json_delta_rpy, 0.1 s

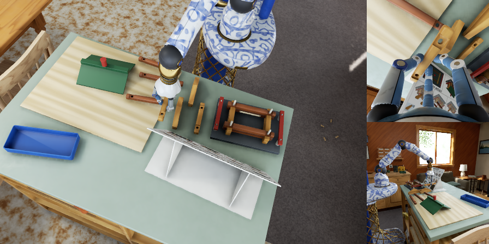R 493 -285 122, -1 -4 -100, 18 98 -4, 22, tips 0 -18 150, 16 12 148, -16 12 148. Base. Camera 1101 -265 1022, -51 5 -86, -3 100 7

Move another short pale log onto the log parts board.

{"arm": {"position": {"x": 4.8, "y": -18.6, "z": -14.9}, "grip": 0.05}}
